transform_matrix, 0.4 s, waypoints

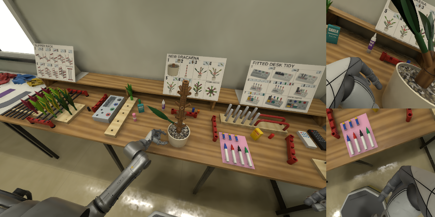R 297 -392 269, -35 75 -55, 47 -37 -80, 14, tips 15 29 134, 16 72 136, 7 47 80, -11 44 71. L 560 102 48, 32 -79 -53, -93 -38 0, 29, tips 14 -20 134, 17 -83 135, 7 -47 73, -10 -45 65. Base. Camera 133 16 714, 71 16 -69, 22 -98 0
right matrix: 0.810 0.468 -0.354 0.297 0.544 -0.370 0.754 -0.392 0.222 -0.803 -0.554 0.269; gripper: 0.014; thumb: 0.015 0.029 0.134; index: 0.016 0.072 0.136; middle: 0.007 0.047 0.080; ring: -0.011 0.044 0.071
left matrix: 0.201 -0.927 0.317 0.560 -0.491 -0.376 -0.786 0.102 0.848 0.002 -0.531 0.048; gripper: 0.029; thumb: 0.014 -0.020 0.134; index: 0.017 -0.083 0.135; middle: 0.007 -0.047 0.073; ring: -0.010 -0.045 0.065
base: 0.000 0.000 0.000

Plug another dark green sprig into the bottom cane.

right matrix: 0.809 0.468 -0.356 0.297 0.545 -0.369 0.753 -0.392 0.221 -0.803 -0.554 0.269; thumb: 0.016 0.029 0.134; index: 0.017 0.073 0.135
left matrix: 0.232 -0.914 0.333 0.552 -0.495 -0.406 -0.769 0.127 0.838 0.013 -0.546 0.060; gripper: 0.022; thumb: 0.014 -0.024 0.134; index: 0.016 -0.074 0.135; middle: 0.007 -0.047 0.080; ring: -0.010 -0.044 0.071
